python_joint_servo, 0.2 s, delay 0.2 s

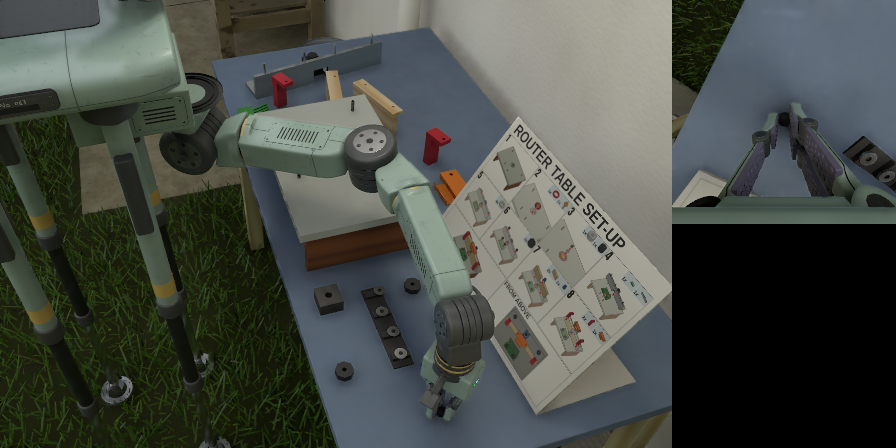R joints 30 98 98 64 79 86 49, 531 -572 22, 0 -1 -100, -61 79 0, 13. Torso joints 585. Base. Camera 187 -1051 1030, 21 67 -71, 96 -29 1
arm.servo_j([0.524, 1.704, 1.715, 1.122, 1.385, 1.494, 0.857])
arm.gripper.move(0.013)
torso.move(0.585)
base.move(0.000, 0.000, 0.000)

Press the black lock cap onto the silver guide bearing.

arm.servo_j([0.462, 1.770, 1.671, 1.202, 1.345, 1.544, 0.834])
arm.gripper.move(0.007)
